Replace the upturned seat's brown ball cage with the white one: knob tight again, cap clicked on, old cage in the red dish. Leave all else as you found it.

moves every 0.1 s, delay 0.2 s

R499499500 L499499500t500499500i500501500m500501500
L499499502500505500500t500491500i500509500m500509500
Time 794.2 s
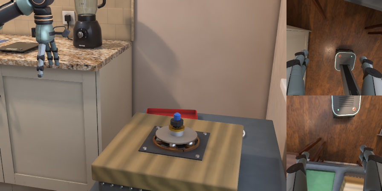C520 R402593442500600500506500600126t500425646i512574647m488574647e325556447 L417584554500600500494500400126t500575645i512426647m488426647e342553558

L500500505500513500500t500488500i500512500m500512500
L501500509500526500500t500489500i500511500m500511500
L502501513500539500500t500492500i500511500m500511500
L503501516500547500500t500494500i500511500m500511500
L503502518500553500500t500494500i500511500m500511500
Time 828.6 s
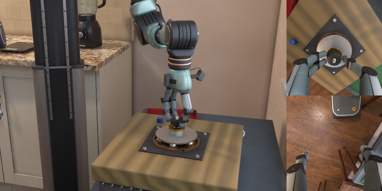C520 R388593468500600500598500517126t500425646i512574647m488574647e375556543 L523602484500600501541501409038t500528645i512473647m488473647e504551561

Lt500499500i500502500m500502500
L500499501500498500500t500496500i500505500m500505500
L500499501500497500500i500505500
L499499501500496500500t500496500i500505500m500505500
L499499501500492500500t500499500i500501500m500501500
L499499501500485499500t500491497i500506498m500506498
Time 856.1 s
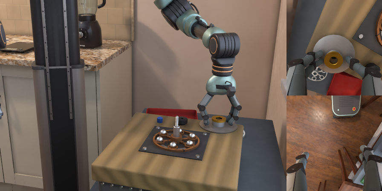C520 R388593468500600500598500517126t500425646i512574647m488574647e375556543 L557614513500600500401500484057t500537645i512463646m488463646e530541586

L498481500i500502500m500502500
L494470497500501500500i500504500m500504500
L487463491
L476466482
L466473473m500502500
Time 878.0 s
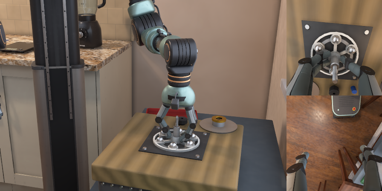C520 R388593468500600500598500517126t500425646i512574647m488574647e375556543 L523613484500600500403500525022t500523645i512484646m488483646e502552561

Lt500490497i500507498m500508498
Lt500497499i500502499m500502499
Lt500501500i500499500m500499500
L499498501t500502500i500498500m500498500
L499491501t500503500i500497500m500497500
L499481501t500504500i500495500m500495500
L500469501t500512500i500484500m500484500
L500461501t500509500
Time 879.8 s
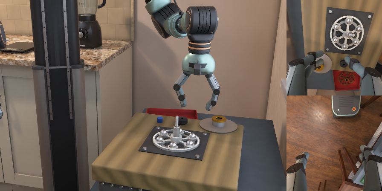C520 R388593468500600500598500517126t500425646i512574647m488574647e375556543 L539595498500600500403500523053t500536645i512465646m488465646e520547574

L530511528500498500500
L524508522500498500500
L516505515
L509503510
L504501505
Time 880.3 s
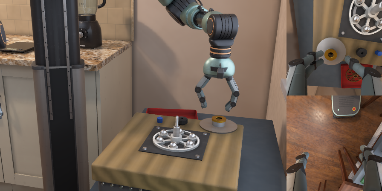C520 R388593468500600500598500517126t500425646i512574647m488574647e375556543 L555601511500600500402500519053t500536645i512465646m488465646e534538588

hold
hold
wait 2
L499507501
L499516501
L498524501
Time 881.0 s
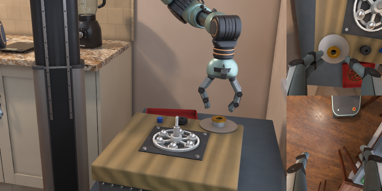C520 R388593468500600500598500517126t500425646i512574647m488574647e375556543 L557602513500600500402500519053t500536645i512465646m488465646e535536589

L499526501
L499521501
L499512501
L499505501
hold
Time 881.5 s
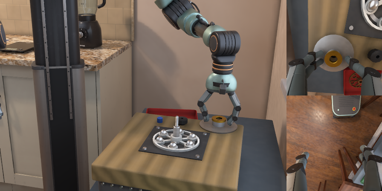C520 R388593468500600500598500517126t500425646i512574647m488574647e375556543 L557613513500600500402500519053t500536645i512465646m488465646e530541587

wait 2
Li500499501
Lt500495500i500504500m500504500
Li500505500
Li500505500m500504500
Lt500496500i500505500m500504500
Lt500496500m500504500
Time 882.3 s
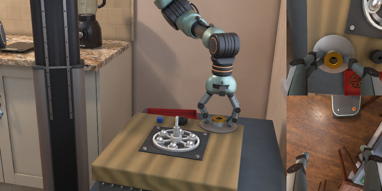C520 R388593468500600500598500517126t500425646i512574647m488574647e375556543 L557614513500600500402500519048t500532645i512467646m488468646e530541587

Lt500496500i500505500m500504500
Lt500496500m500504500
Lt500496500i500504500m500504500
Lt500496500i500504500m500504500
Lt500501500i500504500m500504500
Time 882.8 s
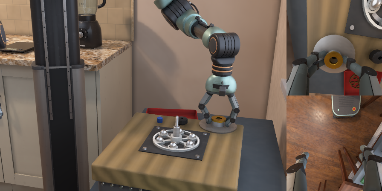C520 R388593468500600500598500517126t500425646i512574647m488574647e375556543 L557614513500600500402500519037t500527645i512473646m488473646e530541587

Li500504500m500504500
Lt500495499m500503500
Lt500483495i500509497m500509497
Lt500474490i500516495m500515495
L499494501t500474489i500518494m500518494
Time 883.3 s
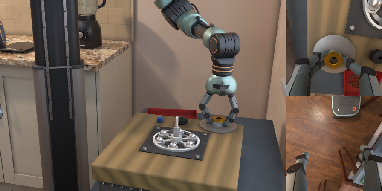C520 R388593468500600500598500517126t500425646i512574647m488574647e375556543 L557614513500600500402500519031t500526645i512477646m488478646e530541586

L499485501t500474489i500519493m500519493
L496473497i500520493m500520493
L490461492
L479457484
L468462476500501500500
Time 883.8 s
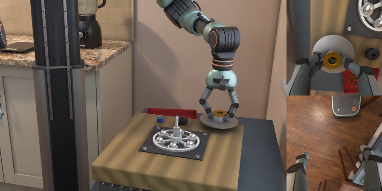C520 R388593468500600500598500517126t500425646i512574647m488574647e375556543 L557608512500600500402500519028t500522645i512478646m488478646e531540588

L460473469
L458479467500501500500
L457483466
L457488467
L460493470
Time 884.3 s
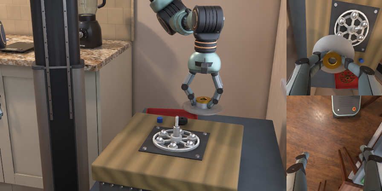C520 R388593468500600500598500517126t500425646i512574647m488574647e375556543 L540593498500600500402500520028t500522645i512478646m488478646e525544578

L467497476
L477499483
L486502491
L494503497
L497501500
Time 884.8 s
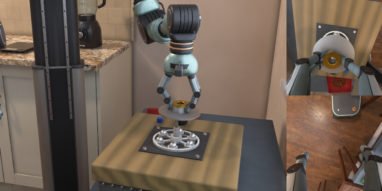C520 R388593468500600500598500517126t500425646i512574647m488574647e375556544 L523592485500600500402500520028t500522645i512478646m488478646e508550562

hold
hold
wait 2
L499498501
L499499501
L499500501
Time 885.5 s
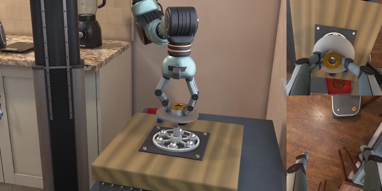C520 R388593468500600500598500517126t500425646i512574647m488574647e375556544 L522593484500600500402500520028t500522645i512478646m488478646e506551561

L499501501
L499502501
L499503501
L499503501
L499503501
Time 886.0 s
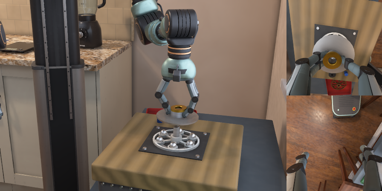C520 R388593468500600500598500517126t500425646i512574647m488574647e375556544 L522595484500600500402500520028t500522645i512478646m488478646e505551561

L499503501
L498503501
L498503501
L499503501
L499503501
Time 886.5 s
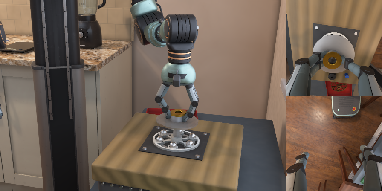C520 R388593468500600500598500517126t500425646i512574647m488574647e375556544 L522598484500600500402500520028t500522645i512478646m488478646e505551561

L499503501
L499502501
L499502501
L499503501
L499503502
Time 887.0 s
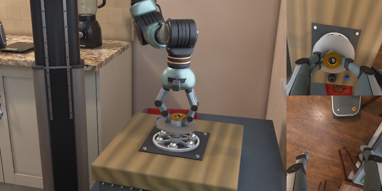C520 R388593468500600500598500517126t500425646i512574647m488574647e375556544 L522601484500600500402500520028t500522645i512478646m488478646e504552561

L499503502
L499503501
L499503501
L499503501
L499503501
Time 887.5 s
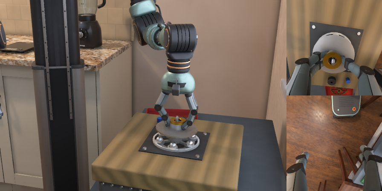C520 R388593468500600500598500517126t500425646i512574647m488574647e375556544 L522604484500600500402500520028t500522645i512478646m488478646e504552562

L499503501
L499502501
L499502501
L499503501
L499503501
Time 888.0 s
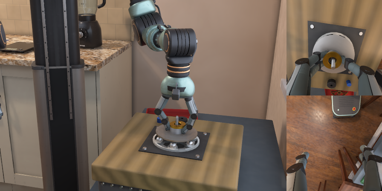C520 R388593468500600500598500517126t500425646i512574647m488574647e375556544 L522607484500600500402500520028t500522645i512478646m488478646e503552562

L499503501
L499503501
L499497501
hold
Lt500476490m500521492
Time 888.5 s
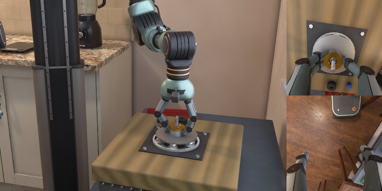C520 R388593468500600500598500517126t500425646i512574647m488574647e375556544 L522609484501600500402501520027t500522645i512478646m488478646e503552562

hold
hold
hold
Lt500479492i500517494m500518494
L499499501t500491497i500507498m500508498
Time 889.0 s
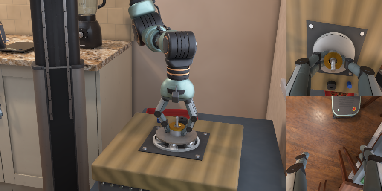C520 R388593468500600500598500517126t500425646i512574647m488574647e375556543 L522609484500600500402500520027t500523645i512478646m488478646e503552562

Lt500501500i500499500m500499500
L499499501500499500500t500502500i500498500m500498500
Lt500502500i500497500m500497500
Lt500503500i500496500m500496500
Lt500511500i500489500m500489500
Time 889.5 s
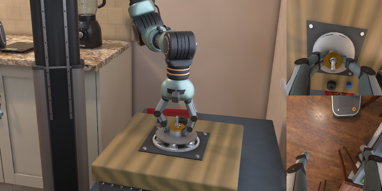C520 R388593468500600500598500517126t500425646i512574647m488574647e375556544 L522609484500600500402500520032t500525645i512476646m488476646e503552562

Lt500510500m500488500
L500499501500499500500i500490500m500489500
L500497501i500495500m500495500
L500489501500500500500i500498500m500499500
L499479501499502500500i500501500m500502500
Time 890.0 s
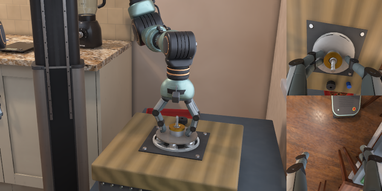C520 R388593468500600500598500517126t500425646i512574647m488574647e375556543 L522609484500600500402500519055t500536645i512465646m488463646e503552561

L499468501
L500462503
L501468508501497500500
L502479516501493500500
L506493529500485500500
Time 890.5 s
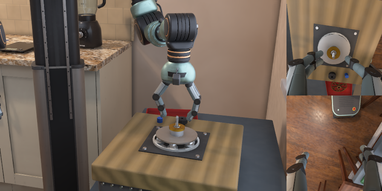C520 R388593468500600500598500517126t500425646i512574647m488574647e375556543 L522595485500600499402500520055t500536645i512464646m488464646e505551562

L508502541500479500500
L510511548500476500500
L510516549500475501500
L509518543500477501500
L507515534500481500500
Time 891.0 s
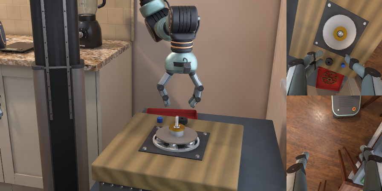C520 R388593468500600500598500517126t500425646i512574647m488574647e375556543 L526595502501600500401501488055t500536645i512465646m488464646e514551577

L504511523500487500500
L502506514500492500500
L500502507500496500500
hold
hold
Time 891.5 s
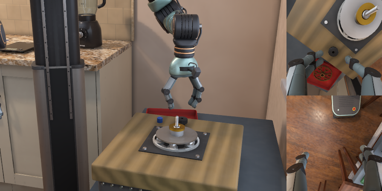C520 R388593468500600500598500517126t500425646i512574647m488574647e375556543 L529602516500600500407500463055t500536645i512465646m488464646e523546595

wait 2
L499507501t500495500i500505500m500505500
L499516501
L499524501i500505500m500505500
L499526501t500497500i500502500m500502500
L499521501t500489498i500508499m500508499
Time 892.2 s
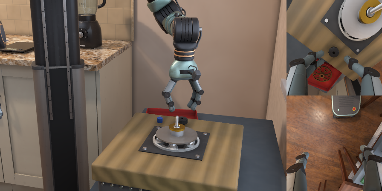C520 R388593468500600500598500517126t500425646i512574647m488574647e375556543 L529605516500600500407500463048t500533645i512468646m488468646e522547595

L499513501t500496500i500503500m500503500
L499505501t500489497i500510498m500510498
Lt500505501i500498500m500498500
Li500496501
Lt500508502i500495501m500495501
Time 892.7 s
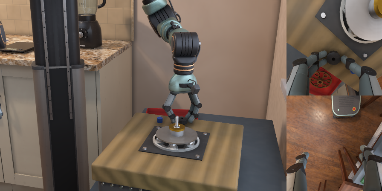C520 R388593468500600500598500517126t500425646i512574647m488574647e375556543 L529615516500600500407500463033t500524644i512475646m488475646e517550595

Lt500497501i500503501m500503501
Lt500496500
Lt500495500i500505500
Lt500495500i500506500m500505500
Lt500495500i500506500m500505500
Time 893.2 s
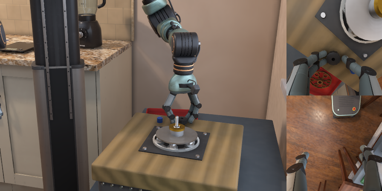C520 R388593468500600500598500517126t500425646i512574647m488574647e375556543 L529615516500600500407500463035t500527646i512474647m488475647e517550595

Lt500499500i500501500m500505500
Lt500495498i500504498m500503499
Lt500486495i500510496m500509497
Lt500480492i500515495m500513495
Lm500513495
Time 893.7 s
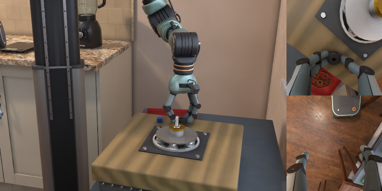C520 R388593468500600500598500517126t500425646i512574647m488574647e375556543 L529614516500600500407500463028t500524646i512478647m488479647e517550595

L499498501500499500500t500481493i500515495m500514495
L499493501500495500500
L500486500500489500500
L499476500500479500500
L498468497500471500500
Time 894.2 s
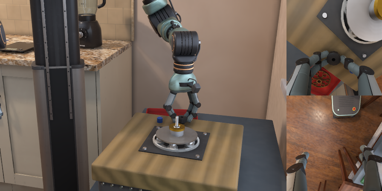C520 R388593468500600500598500517126t500425646i512574647m488574647e375556543 L529613516500600500409500459026t500522645i512479646m488479646e517550595

L497467487500463500500
L494468474500457500500
L492472464500454500500t500479492i500517494m500516494
L490477457500455500500
L490483456500463500500
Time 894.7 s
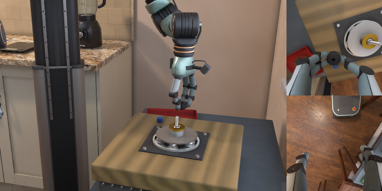C520 R388593468500600500598500517126t500425646i512574647m488574647e375556543 L528598509500600500449500414026t500522645i512479646m488479646e520548590

L490488459500474500500
L491493465500486500500
L492498471500494500500
L495502482
L498504491
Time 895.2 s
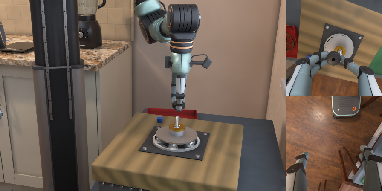C520 R388593468500600500598500517126t500425646i512574647m488574647e375556543 L523592488500600500495500400026t500522645i512479646m488479646e509551566

L499503498
hold
hold
hold
hold
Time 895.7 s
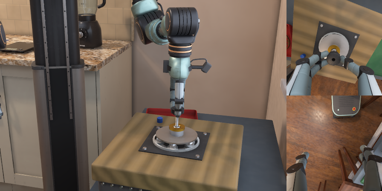C520 R388593468500600500598500517126t500425646i512574647m488574647e375556544 L523594484500600500496500400026t500522645i512479646m488479646e506550560

hold
L499500501
L499502501
L499503502
L499504501
L499504501
L499504501
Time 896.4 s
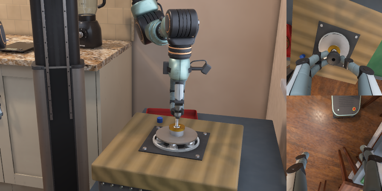C520 R388593468500600500598500517126t500425646i512574647m488574647e375556544 L523595484500600500496500400026t500522645i512479646m488479646e506551560

L499504501
L499504501
L500504501
L500504501
L499504501
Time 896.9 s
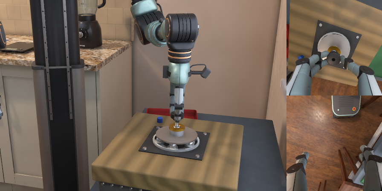C520 R388593468500600500598500517126t500425646i512574647m488574647e375556543 L523598484500600500496500400026t500522645i512479646m488479646e505551561

L499504501
L499504501
L499503501
L499503501
L499504501
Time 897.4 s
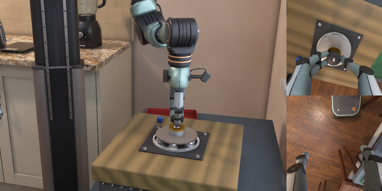C520 R388593468500600500598500517126t500425646i512574647m488574647e375556544 L523601484500600500496500400026t500522645i512479646m488479646e505551561

L499504501
L499498501
hold
L500499501
hold
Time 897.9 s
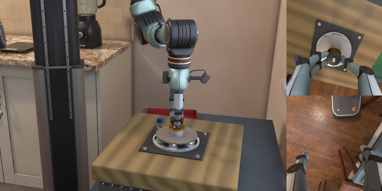C520 R388593468500600500598500517126t500425646i512574647m488574647e375556544 L523601484500600500496500400026t500522645i512479646m488480646e504551561

hold
hold
L499499501500523499500
L499499502500547499500
L499499502500560500500
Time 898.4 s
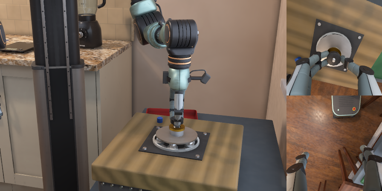C520 R388593468500600500598500517126t500425646i512574647m488574647e375556543 L523601484500600500494500400026t500522645i512479646m488479646e504551561

L499499502500560500500
L500499502500561500500
L500499502500560500500
L500499502500561500500
L500499502500560500500
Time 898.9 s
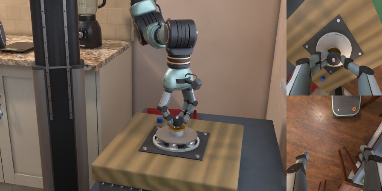C520 R388593468500600500598500517126t500425646i512574647m488574647e375556544 L522601484500600500411500454026t500522645i512479646m488479646e504552562

L500499502500560500500
L501500502500561500500
L501500502500561500500
L501499502500560500500
L501500501500559500500
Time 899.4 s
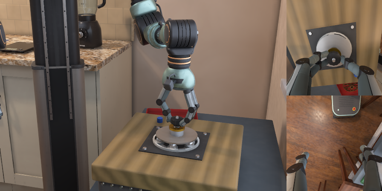C520 R388593468500600500598500517126t500425646i512574647m488574647e375556544 L523601484500600500417500556026t500522645i512479646m488480646e505552562

L501500501500561500500
L501499501500561500500
L501500501500560500500
L501500500500560500500
L500500500500560500500
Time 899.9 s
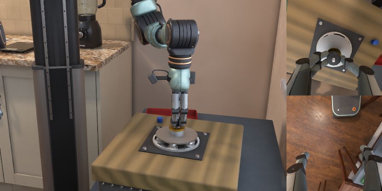C520 R388593468500600500598500517126t500425646i512574647m488574647e375556543 L523601485500600500509500600026t500522645i512479646m488479646e505551562

L500500500500560500500
L500500500500561500500
L500500500500561500500
L500500500500561500500
L499500500500560500500
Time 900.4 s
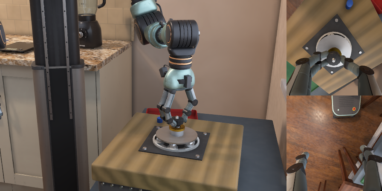C520 R388593468500600500598500517126t500425646i512574647m488574647e375556543 L523602484499600500591500540026t500522645i512479646m488479646e505551561

L499500500500561500500
L499500501500560500500
L499500501499559500500
L499500501499560500500
L499500501500543500500
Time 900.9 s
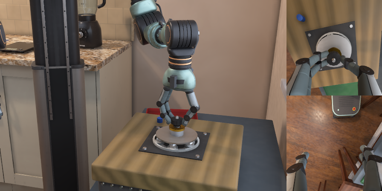C520 R388593468500600500598500517126t500425646i512574647m488574647e375556543 L523602484500600501580500440026t500522645i512479646m488479646e505551561

L499500501500521500500
hold
hold
L500500501500498500500t500481493i500515496m500515495
L499500501500496500500t500491497i500507498m500507498
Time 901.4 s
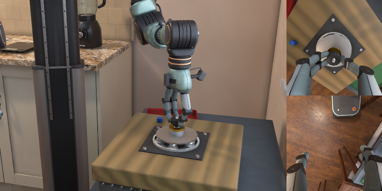C520 R388593468500600500598500517126t500425646i512574647m488574647e375556543 L523602484500600500541500409026t500522645i512479646m488479646e504551561

L499500501500492500500t500501500i500499500m500499500
L499500501500485500500t500502500i500498500m500498500
L500500501500468500500t500503500i500497500m500497500
L499500501500451500500t500503500i500497500m500497500
L499499501500443500500
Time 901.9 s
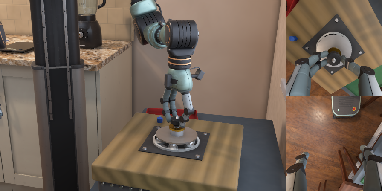C520 R388593468500600500598500517126t500425646i512574647m488574647e375556543 L523602484500600500555500417031t500525645i512477646m488477646e504551561

L499498501500442500500
L499498501500441500500t500501500i500499500m500499500
L499498501500440499500i500499500m500499500
L499499501500440500500t500501500i500499500m500499500
L500499501500440500500m500499500
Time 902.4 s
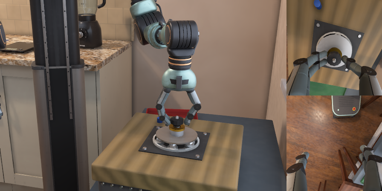C520 R388593468500600500598500517126t500425646i512574647m488574647e375556543 L523602484500600500600500501036t500527645i512474646m488474646e505551561

L500499501500440500500
L499498501500440500500
L499498501500440500500
L499499502500440500500
L500499502500441500500
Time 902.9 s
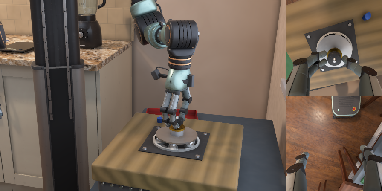C520 R388593468500600500598500517126t500425646i512574647m488574647e375556543 L523602484499600500548500588037t500528645i512473646m488473646e505551561

L500499501500441500500
L499499501500440499500
L499499501500441499500
L499499501500441500500
L500498501499440500500
